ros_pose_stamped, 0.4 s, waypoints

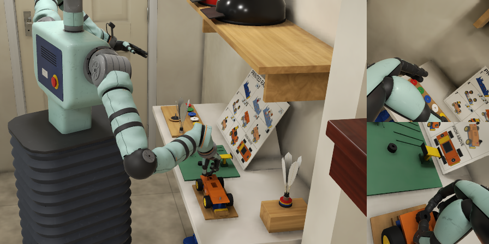R 328 -359 855, -11 -1 -99, 97 20 -11, 7, tips 14 25 90, 16 51 92, 6 37 53. L 427 297 1106, 35 -90 -25, -84 -42 34, 81, tips 13 10 103, 18 -89 104, 3 -89 105. Base. Camera -619 -1516 1747, 53 74 -42, 82 -57 3
right_pose: {position: {x: 0.3283, y: -0.3586, z: 0.8555}, orientation: {x: -0.632, y: -0.773, z: 0.039, w: 0.040}}
right_gripper: {position: 0.0068}
right_thumb: {thumb_x: 0.0136, thumb_y: 0.0250, thumb_z: 0.0901}
right_index: {index_x: 0.0159, index_y: 0.0513, index_z: 0.0922}
right_middle: {middle_x: 0.0056, middle_y: 0.0374, middle_z: 0.0526}
left_pose: {position: {x: 0.4275, y: 0.2966, z: 1.1060}, orientation: {x: 0.723, y: -0.324, z: 0.435, w: 0.428}}
left_gripper: {position: 0.0806}
left_thumb: {thumb_x: 0.0127, thumb_y: 0.0103, thumb_z: 0.1033}
left_index: {index_x: 0.0178, index_y: -0.0890, index_z: 0.1043}
left_middle: {middle_x: 0.0034, middle_y: -0.0895, middle_z: 0.1053}
base: {forward: 0.0000, left: 0.0000, turn_left: 0.000}

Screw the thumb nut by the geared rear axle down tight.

right_pose: {position: {x: 0.3266, y: -0.3575, z: 0.8535}, orientation: {x: -0.870, y: -0.491, z: 0.023, w: 0.046}}
right_gripper: {position: 0.0000}
right_thumb: {thumb_x: 0.0146, thumb_y: 0.0310, thumb_z: 0.0879}
right_index: {index_x: 0.0159, index_y: 0.0438, index_z: 0.0886}
right_middle: {middle_x: 0.0056, middle_y: 0.0375, middle_z: 0.0525}
left_pose: {position: {x: 0.4280, y: 0.2967, z: 1.1058}, orientation: {x: 0.723, y: -0.324, z: 0.436, w: 0.427}}
base: {forward: 0.0004, left: 0.0000, turn_left: 0.001}
